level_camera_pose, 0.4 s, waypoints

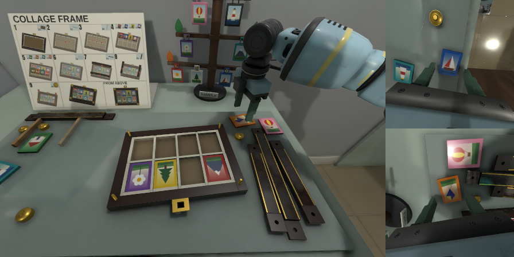R 164 311 404, 0 100 0, 26 0 -97, 66. L -451 310 67, 0 100 0, -14 0 -99, 67. Base. Camera 371, 0 70 71, 100 0 0
R541578351500600500526500403066 L387577267500600500486500401067 B500500500

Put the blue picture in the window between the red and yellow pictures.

L387580267
